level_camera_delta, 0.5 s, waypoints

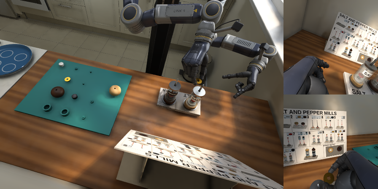R 253 418 375, 31 88 -36, -76 0 -65, 12, tips 15 29 124, 15 67 125, 7 43 67, -10 41 60, -21 41 54. L 458 512 429, -86 50 -10, -11 0 99, 72, tips 15 12 123, 15 -106 124, 6 -44 74, -10 -40 66, -22 -39 59. Base. Camera 1463, 6 82 57, 100 -7 0

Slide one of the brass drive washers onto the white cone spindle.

R526512493500500500488t500504499i501497500m500500500r500500500l500500500 L500500500500500500499t500500500i500500500m500500500r500500500l500500501
